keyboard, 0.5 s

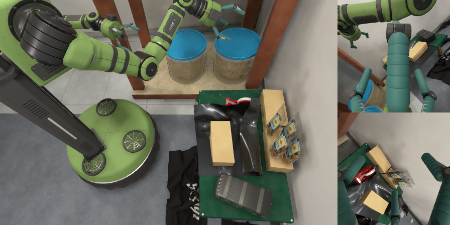R 200 510 690, 85 53 -5, 53 -85 -3, 102. L -229 522 697, 80 3 -60, -60 7 -79, 102. Camera 984, -10 85 51, 99 12 0

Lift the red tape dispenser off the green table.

R> f32 L> f31
